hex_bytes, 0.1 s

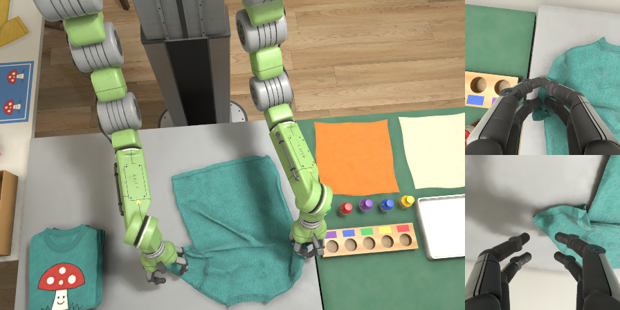R -178 1119 21, 15 93 -34, 92 0 40, 39, tips 19 -28 146, 18 28 146, -18 27 146, -18 -27 146. L 219 1116 82, 8 90 -42, -98 0 -18, 0, tips 18 2 147, 18 -7 148, -18 -7 147, -18 10 147. Base. Camera 1179, 0 95 32, 100 0 0

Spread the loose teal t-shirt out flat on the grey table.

800800800800800800B0680080080080080080080080080080080080081E7F67DA800800800FFF800800800800800800800800800800800800800800800
